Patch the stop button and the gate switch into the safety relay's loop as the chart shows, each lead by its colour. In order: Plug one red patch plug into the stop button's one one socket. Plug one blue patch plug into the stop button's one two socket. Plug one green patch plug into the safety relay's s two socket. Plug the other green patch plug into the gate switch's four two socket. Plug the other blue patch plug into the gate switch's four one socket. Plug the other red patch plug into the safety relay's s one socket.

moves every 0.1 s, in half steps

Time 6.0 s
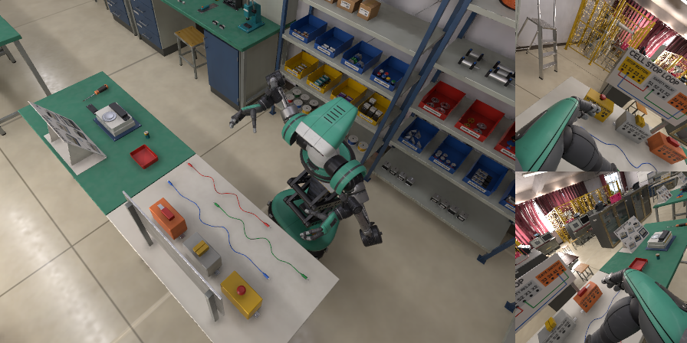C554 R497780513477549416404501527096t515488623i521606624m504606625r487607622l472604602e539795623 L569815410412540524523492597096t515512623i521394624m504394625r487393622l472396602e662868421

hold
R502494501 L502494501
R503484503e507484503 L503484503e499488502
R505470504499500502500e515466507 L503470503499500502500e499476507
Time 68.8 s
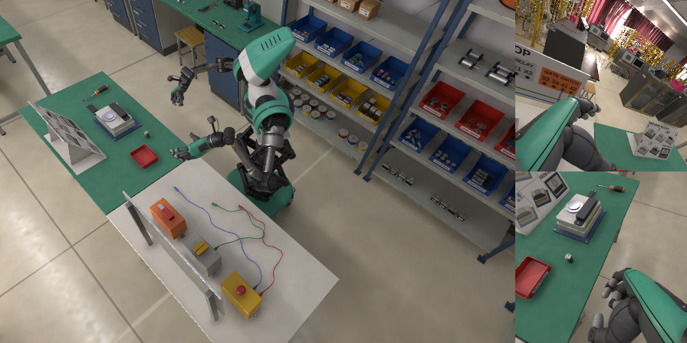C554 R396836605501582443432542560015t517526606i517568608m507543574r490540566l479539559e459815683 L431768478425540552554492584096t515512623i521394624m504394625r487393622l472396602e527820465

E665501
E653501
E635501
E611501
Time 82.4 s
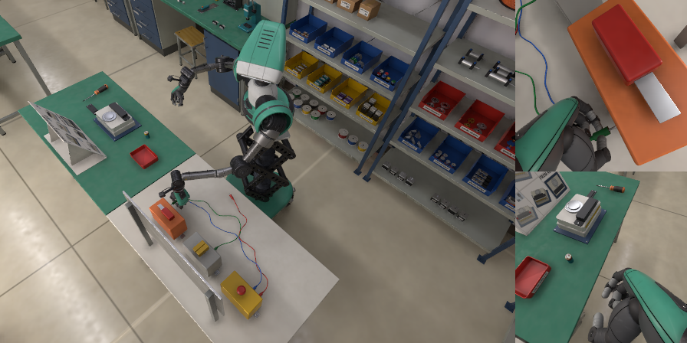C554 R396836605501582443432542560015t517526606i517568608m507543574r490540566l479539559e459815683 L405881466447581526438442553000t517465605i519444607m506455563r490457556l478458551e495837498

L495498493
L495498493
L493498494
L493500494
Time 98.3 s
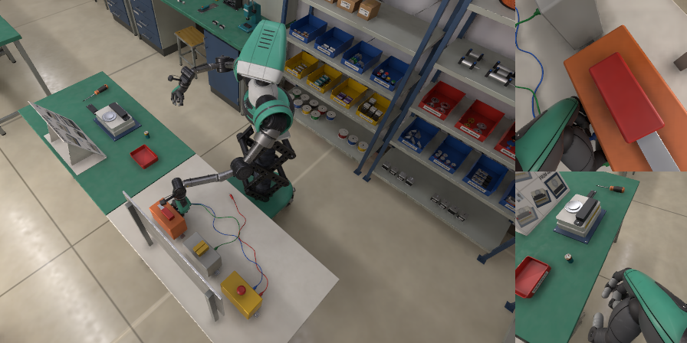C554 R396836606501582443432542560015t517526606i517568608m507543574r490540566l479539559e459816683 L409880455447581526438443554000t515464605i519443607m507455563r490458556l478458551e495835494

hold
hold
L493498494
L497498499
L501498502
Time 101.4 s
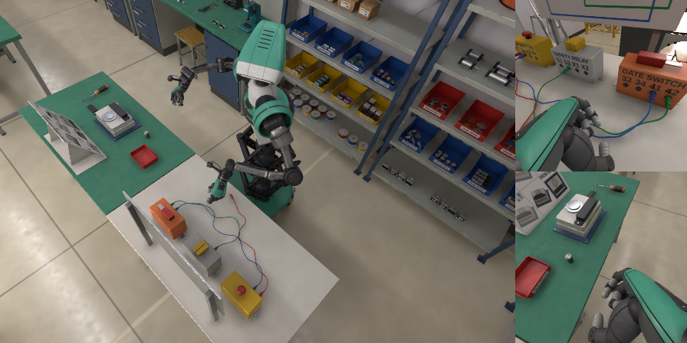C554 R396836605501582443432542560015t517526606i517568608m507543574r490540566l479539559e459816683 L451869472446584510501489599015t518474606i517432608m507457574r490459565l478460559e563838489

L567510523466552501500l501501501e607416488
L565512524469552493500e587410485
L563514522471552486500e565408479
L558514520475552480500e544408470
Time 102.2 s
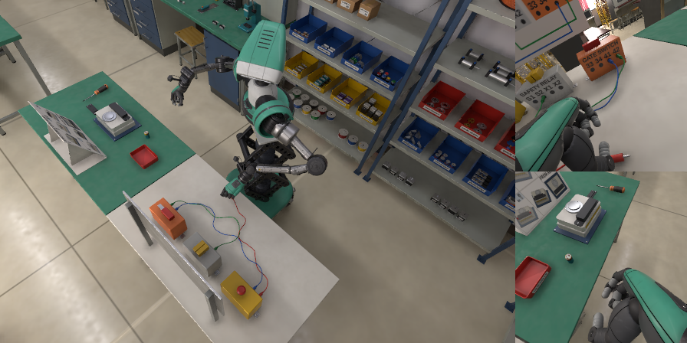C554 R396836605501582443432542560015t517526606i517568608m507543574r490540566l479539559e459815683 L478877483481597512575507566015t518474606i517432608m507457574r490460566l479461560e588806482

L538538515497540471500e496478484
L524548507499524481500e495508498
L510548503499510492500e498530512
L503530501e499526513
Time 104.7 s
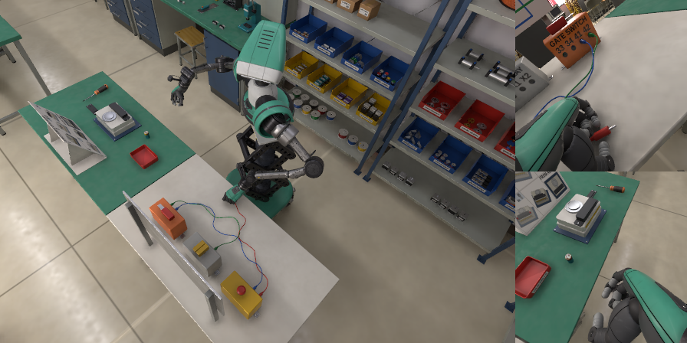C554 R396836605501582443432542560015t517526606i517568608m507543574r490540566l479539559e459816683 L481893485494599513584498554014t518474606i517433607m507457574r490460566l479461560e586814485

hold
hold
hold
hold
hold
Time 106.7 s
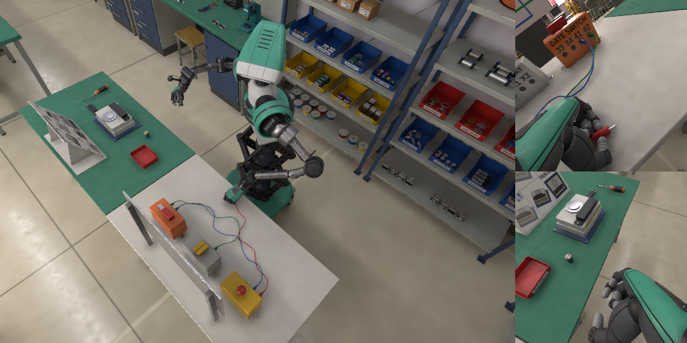C554 R396836605501582443432542560015t517526606i517568608m507543574r490540566l479539559e459816683 L482893485494599513584498554002t517467607i518442608m507457574r490460566l479461560e586814485

Lt501491495i502508495m500500498r500500498l500500498
Lt502485491i503514491m500500497r500500497l500500497
L500500500t502483490i503516490m500500497l501500497
Lt502483491i503516491m500500497r500500497l501500497
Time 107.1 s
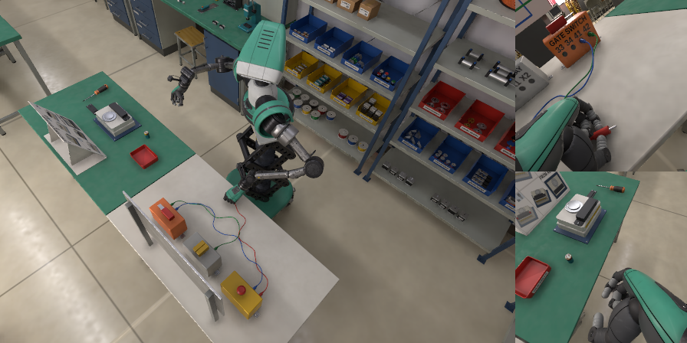C554 R396836605501582443432542560015t517526606i517568608m507543574r490540566l479539559e459816683 L482893485494599513584498554000t518465605i519443606m507457572r490460564l479461558e586814485

Lm500500497r500500497
Li503516490m500500497l500500498
Lm500500497r500500497l500500498
hold
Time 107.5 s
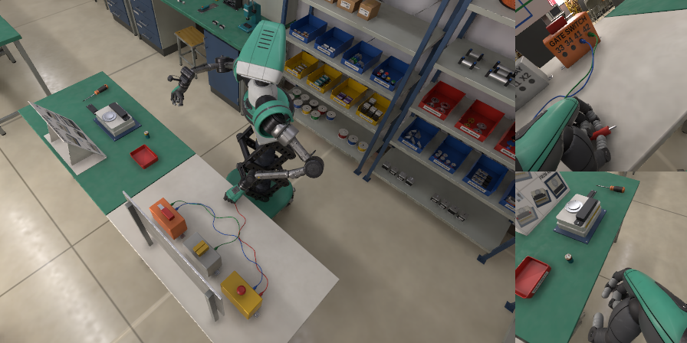C554 R396836605501582443432542560015t517526606i517568608m507543574r490540566l479539559e459816683 L482893485494599513584498554000t517464605i519443607m507457567r491460560l479461554e586814485

Lm500500497r500500497l500499498
hold
hold
Lm500499498r499499499l500499499
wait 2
L500478500m500499499r500499499l500499499
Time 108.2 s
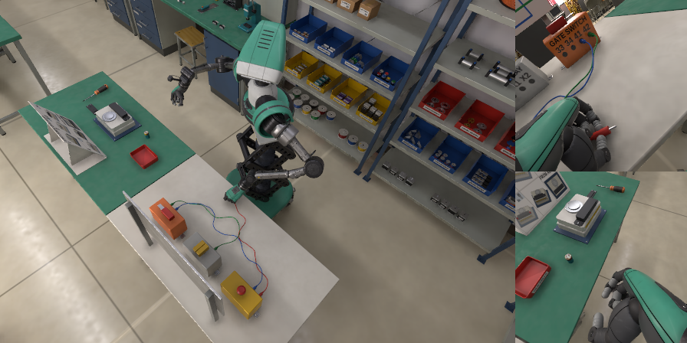C554 R396836605501582443432542560015t517526606i517568608m507543574r490540566l479539559e459816683 L482893485494599513584498554000t517464605i519443607m507456564r490459557l478459552e586814485

L500456496499496503500
L505448479498484512500
L509452462500468522500i504517489r500498499e545522587
L512462450501458530500
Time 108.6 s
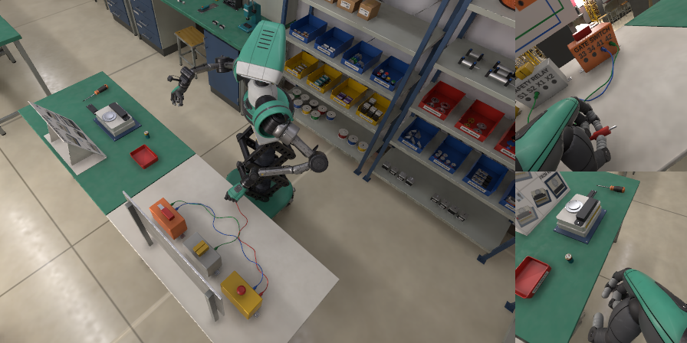C554 R396836605501582443432542560015t517526606i517568608m507543574r490540566l479539559e459816683 L482882479481598511574507566000t517464605i519443607m507455563r490458556l478458551e592814494

L511474446500454532500
L512482444504452531500
L509482442507450529500
L509482441512450525500
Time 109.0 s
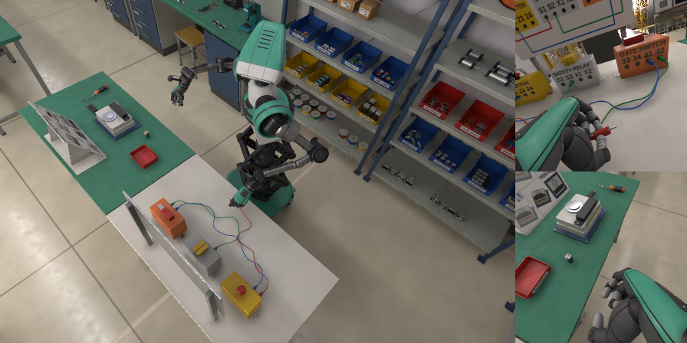C554 R396836605501582443432542560015t517526606i517568608m507543574r490540566l479539559e459816683 L483878467457590504544517588000t517465605i519444607m507455563r490457556l478458551e595823516

L507484437515450522500
L506486435520448518500e466548529
L508486432523448515500e464542501
L506488429527450509500
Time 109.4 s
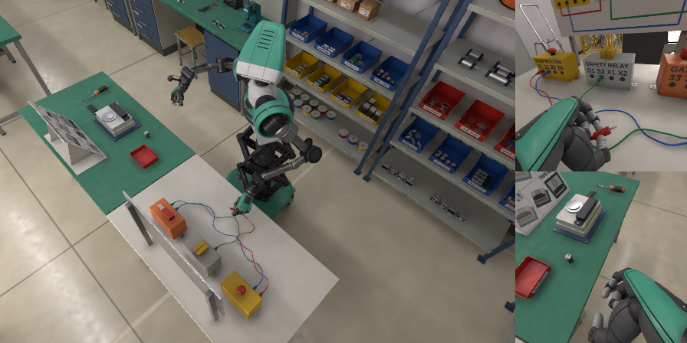C554 R396836605501582443432542560015t517526606i517568608m507543574r490540566l479539559e459816683 L484874454446584500511507599000t517465605i519444607m507455563r490457556l478458551e588832522

L503494428531452503500
L502496428535456497500
L504498428536458494500
L503502428539460491500e431522420
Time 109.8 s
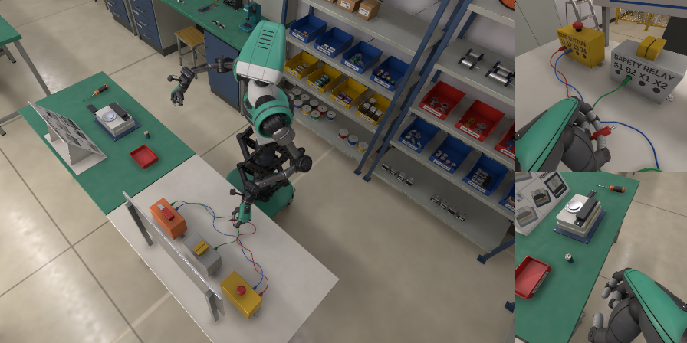C554 R396836605501582443432542560015t517526606i517568608m507543574r490540566l479539559e459816683 L485874438446584504478482596000t517464605i519444607m507455563r490457556l478458551e575842512

L502506428541462490500e429512412
L501508426543464489500
L501512426545464489500
L501514426545466489500
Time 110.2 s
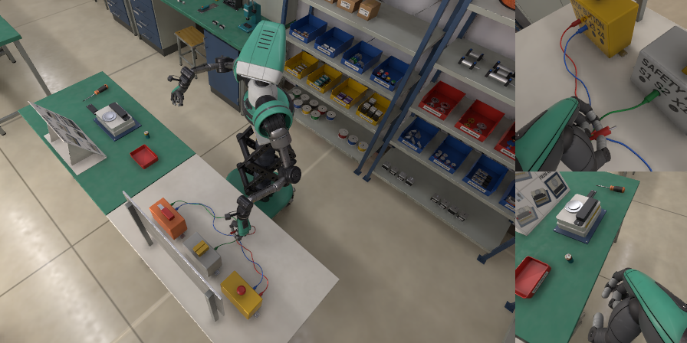C554 R396836605501582443432542560015t517526606i517568608m507543574r490540566l479539559e459816683 L486876421449584518449453572000t517464605i519444607m507455563r490457556l478458551e560843493

L496516426544468491500
L475524426532478494500
L457530429518488497500
L456524444506494498500
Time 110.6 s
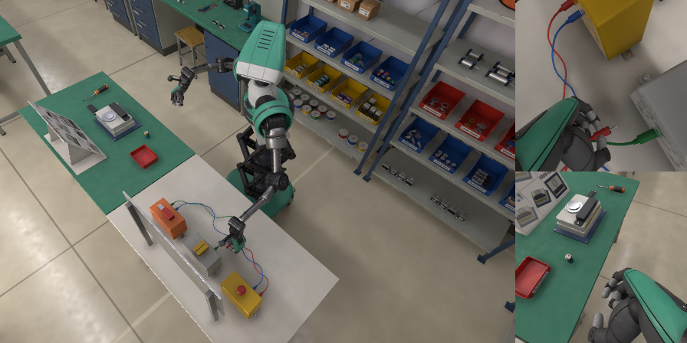C554 R396836605501582443432542560015t517526606i517568608m507543574r490540566l479539559e459816683 L481881405448581529439442553000t517464605i519444607m507455563r490457556l478458551e542836477

L464512463
L479504480497500499500
hold
hold
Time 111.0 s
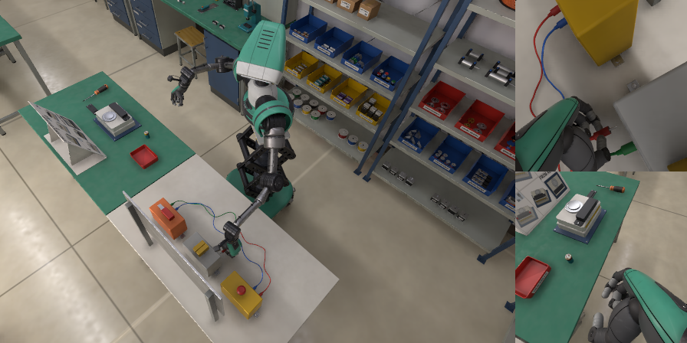C554 R396836605501582443432542560015t517526606i517568608m507543574r490540566l479539559e459816683 L477881402449581528438442553000t517464605i519444607m507455563r490457556l478458551e535833473

hold
hold
L499500498
L499498496
L497496493498498501500
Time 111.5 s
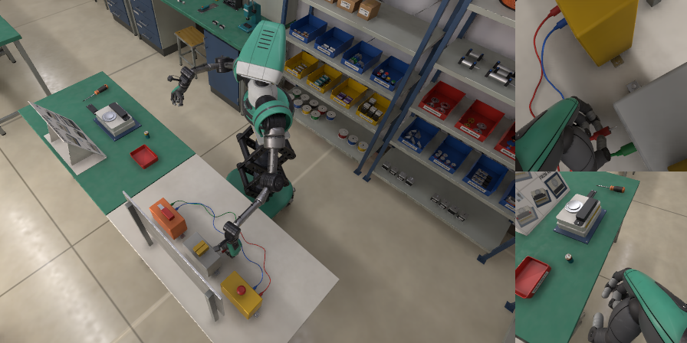C554 R396836605501582443432542560015t517526606i517568608m507543574r490540566l479539559e459816683 L477881401449581528438443553000t517464605i519444607m507455563r490457556l478458551e535833473

L496496491
L494496491
L494496491
L494496491t503484491i504517488
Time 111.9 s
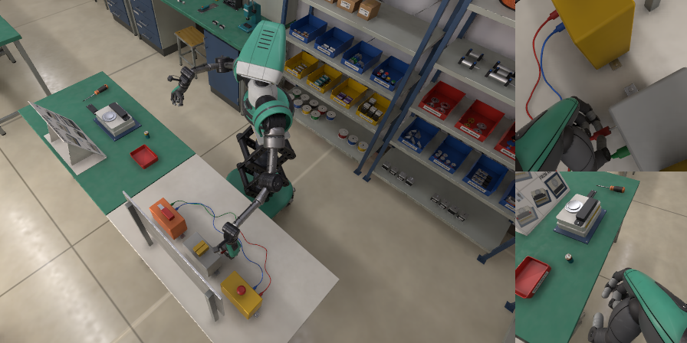C554 R396836605501582443432542560015t517526606i517568608m507543574r490540566l479539559e459816683 L476881399448581527438443553000t517464605i519444607m507455563r490457556l478458551e533832472

L495498493
L493500494
L493500494
L493500492
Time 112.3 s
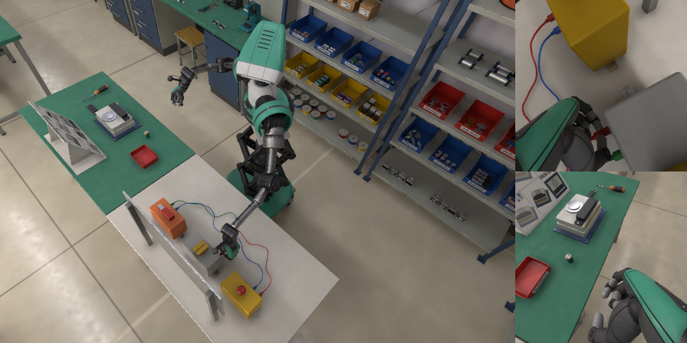C554 R396836605501582443432542560015t517526606i517568608m507543574r490540566l479539559e459816683 L475881398448581527437443553000t518465605i519444607m507455563r490457556l478458551e531830471

L493500492
L494500496
L497498497
hold
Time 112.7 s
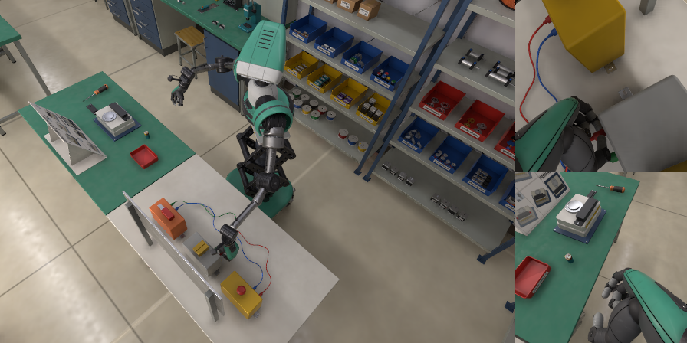C554 R396836605501582443432542560015t517526606i517568608m507543574r490540566l479539559e459816683 L474881397448581527437443553000t518464605i519444607m507455563r490457556l478458551e530829470

hold
L494500496
L488500492
L486498491
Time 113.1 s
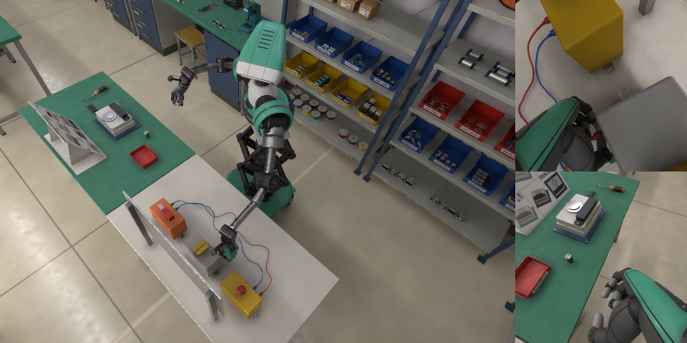C554 R396836605501582443432542560015t517526606i517568608m507543574r490540566l479539559e459816683 L474881396448581527437443553000t518464605i519444607m507455563r490457556l478458551e529829470

L486498491
L483498490
L480498488
Lt504485493
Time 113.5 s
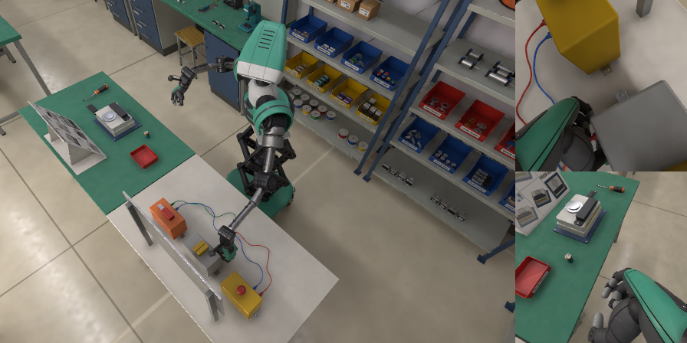C554 R397836606501582443432542560015t517526606i517568608m507543574r490540566l479539559e459816683 L472880395448581527437443553000t517464605i519443607m507455563r490457556l478458551e526827469

hold
hold
L492498497
L496500500
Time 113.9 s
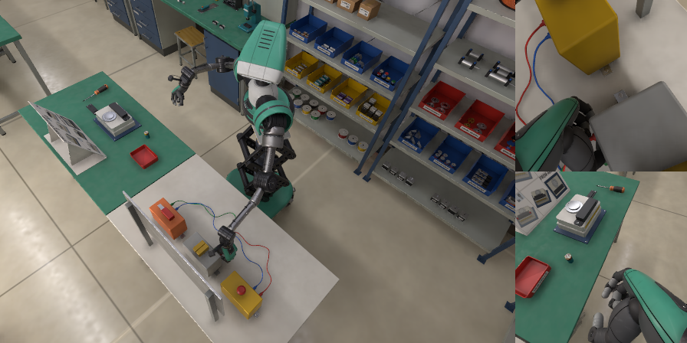C554 R397836606501582443432542560015t517526606i517568608m507543574r490540566l479539559e459816683 L472880395448581526437443553000t516464605i519443607m507455563r490457556l478458551e526827469

L499500503
L502500506
L501500504
hold
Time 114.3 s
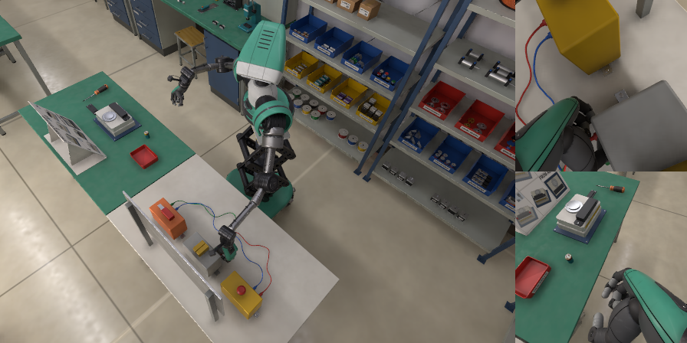C554 R396836605501582443432542560015t517526606i517568608m507543574r490540566l479539559e459816683 L473880395448581526437443553000t518464605i519444607m507455563r490457556l478458551e528828470

hold
L500500504
L501500504
hold
L501500504
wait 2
Lt501492496i502509494
L501500502t499500500i500501500
